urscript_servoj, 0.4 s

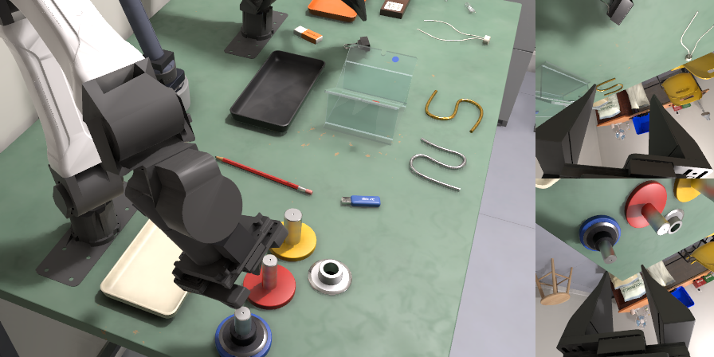R joints -28 -16 128 41 68 -8, 323 -374 95, 55 13 -82, 17 95 27, 44. L joints 8 -34 135 41 92 -34, 307 296 120, 61 -5 -79, 53 76 37, 75. Camera 501 -744 657, -26 67 -69, 93 38 1
servoj([-0.4921, -0.2756, 2.2301, 0.7101, 1.1827, -0.1377]) # right
rq_move(105) # right
servoj([0.1465, -0.5919, 2.3628, 0.7110, 1.6133, -0.5871]) # left
rq_move(0) # left

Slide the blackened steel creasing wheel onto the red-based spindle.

servoj([-0.3333, -0.2706, 2.3050, 0.5879, 1.4996, -0.0458]) # right
